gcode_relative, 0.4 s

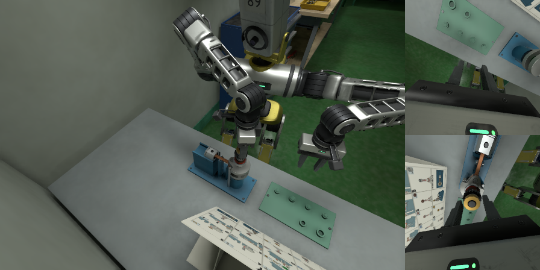R 386 23 251, 0 1 -100, -95 -32 0, 45. L 350 240 212, 0 0 -100, 5 -100 0, 39. Base. Camera 786 74 764, -60 -29 -75, -38 92 -5

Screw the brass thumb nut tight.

T1 G91 G1 X-0.5 Y0.4 Z-0.3 A-0.5 B-0.1 C47.3 S45.3
